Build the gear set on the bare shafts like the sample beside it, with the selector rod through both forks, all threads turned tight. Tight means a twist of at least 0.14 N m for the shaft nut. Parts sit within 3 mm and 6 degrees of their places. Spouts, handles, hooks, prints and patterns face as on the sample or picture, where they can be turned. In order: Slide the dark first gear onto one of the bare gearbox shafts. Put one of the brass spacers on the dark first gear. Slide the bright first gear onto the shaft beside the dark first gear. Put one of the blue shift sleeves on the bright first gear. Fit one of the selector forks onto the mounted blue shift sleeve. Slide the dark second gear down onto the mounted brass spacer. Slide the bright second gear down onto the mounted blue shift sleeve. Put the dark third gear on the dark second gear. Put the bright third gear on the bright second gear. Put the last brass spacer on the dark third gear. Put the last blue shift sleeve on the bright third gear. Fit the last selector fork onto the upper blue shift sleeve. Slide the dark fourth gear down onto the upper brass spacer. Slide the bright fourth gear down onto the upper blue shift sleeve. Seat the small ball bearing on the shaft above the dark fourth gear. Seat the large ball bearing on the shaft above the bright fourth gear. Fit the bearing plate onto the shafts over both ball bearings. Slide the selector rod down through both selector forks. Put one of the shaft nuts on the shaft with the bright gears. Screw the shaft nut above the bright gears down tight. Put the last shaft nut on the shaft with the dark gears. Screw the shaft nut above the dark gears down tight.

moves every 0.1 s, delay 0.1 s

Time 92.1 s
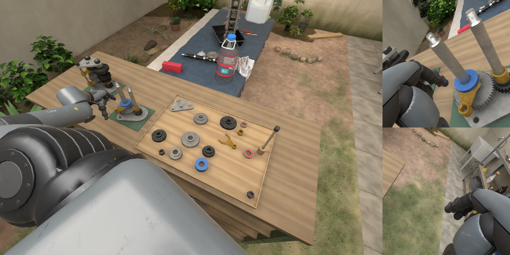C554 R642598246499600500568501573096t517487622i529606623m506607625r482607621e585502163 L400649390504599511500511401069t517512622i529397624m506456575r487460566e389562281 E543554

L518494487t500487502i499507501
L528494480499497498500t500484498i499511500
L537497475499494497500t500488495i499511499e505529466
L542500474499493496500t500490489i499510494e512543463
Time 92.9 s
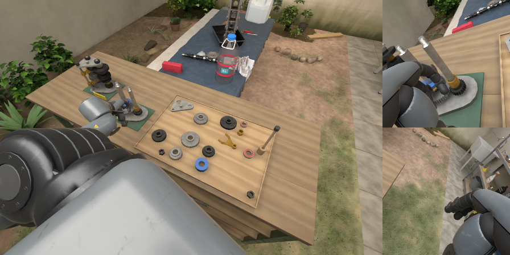C554 R642598246499600500568501573096t517487622i529606623m506607625r482607621e585501163 L428647372512599509516507401030t517486610i527422612m506456575r487460566e395581261 E543554

L547506478499494495500t500496499i500502500m500500499
L547505479499494495500t500499499i500501498
L547505480499494495500t500496499i500503498
L547506481499494495500t501492498i500508496m500500497r500500497
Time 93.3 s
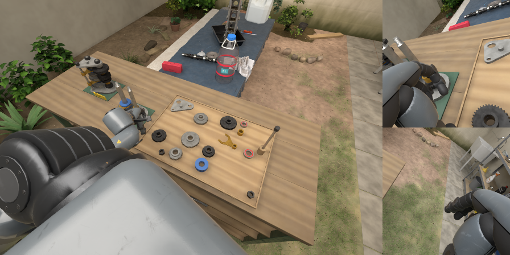C554 R642598246499600500568501573096t517487622i529606623m506607625r482607621e585502163 L449650362518598509526505404027t517483608i527423610m506456575r487460566e403593254 E543554

L547507482499493496500t500499500i500501500m500500501r500500501e525523494
L547508483499493496500t500503500i500497501m500500501r500500501
L547507484499494495500
L548508484499494495500
